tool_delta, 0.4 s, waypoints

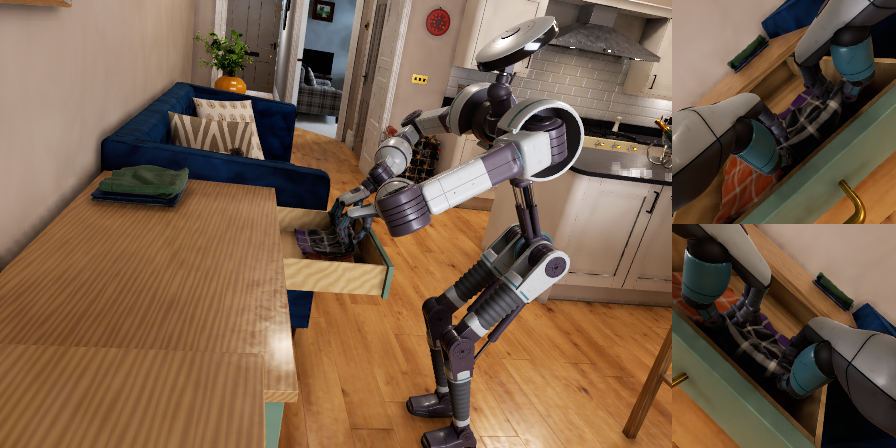R 131 683 1809, -14 99 -3, -90 -14 -41, 10, tips 22 46 152, 30 77 153, 6 77 154. L 162 680 1669, -12 99 -2, 99 12 -8, 8, tips 23 -46 152, 30 -74 154, 6 -74 154. Base. Camera 1436, 5 35 93, 99 -15 0

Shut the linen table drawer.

R501501499507502500521t499486501i500506501m500506501 L499499500494502500523t498513502i500491501m500490501 B500500500
